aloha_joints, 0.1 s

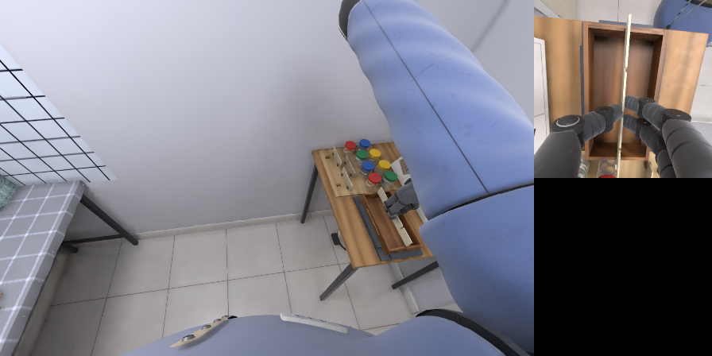R joints 99 -5 130 114 53 -6 69, 553 -513 106, -1 6 -100, -12 99 6, 0, tips 0 -11 176, 15 9 177, -15 8 178. Torso joints 870. Base. Camera 133 -7 878, 61 -1 -79, -2 -100 0
[1.728, -0.092, 2.267, 1.995, 0.932, -0.098, 1.209, 0.00, 0.000, -0.011, 0.176, 0.015, 0.009, 0.177, -0.015, 0.008, 0.178, 0.870, 0.000, 0.000, 0.000]

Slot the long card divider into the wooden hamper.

[1.703, -0.106, 2.243, 1.991, 0.962, -0.112, 1.218, 0.00, 0.000, 0.009, 0.166, 0.015, -0.007, 0.170, -0.015, -0.007, 0.170, 0.869, 0.000, 0.000, 0.000]
